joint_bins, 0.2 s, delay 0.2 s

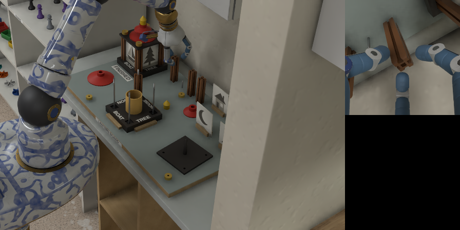R joints -19 35 -3 88 3 38 -16, 629 167 118, 30 9 -95, 82 48 31, 36, tips 0 -26 147, 23 13 147, -22 13 147. Torso joints 550. Base. Camera -397 -1144 1173, 49 62 -62, 81 -58 5

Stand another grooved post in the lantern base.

129 152 129 94 128 164 129 64 128 128 128 128 128 128 128 128 128 128 128 128 128
